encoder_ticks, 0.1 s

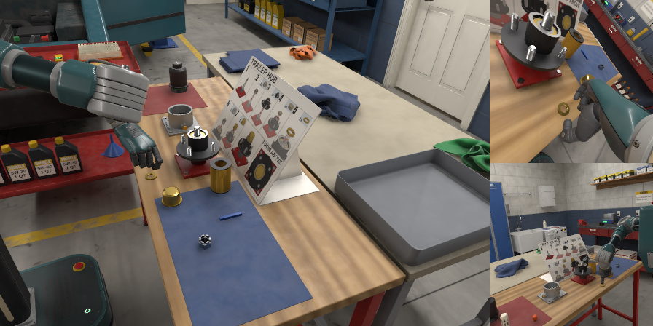R joints 80 39 -116 124 -132 103 -23, 401 -162 32, 1 0 -100, 45 -89 1, 28, tips 17 17 107, 16 77 108, 6 44 74, -10 40 66, -22 39 59. Torso joints 711. Base. Camera 237 -1024 633, 41 71 -57, 88 -47 4
2961,2497,723,3462,550,3216,1781,28,17,17,107,16,77,108,6,44,74,-10,40,66,-22,39,59,711,0,0,2048

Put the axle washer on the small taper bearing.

2954,2496,721,3448,550,3209,1778,28,16,17,107,16,77,107,6,44,74,-10,41,66,-22,39,59,711,0,0,2048
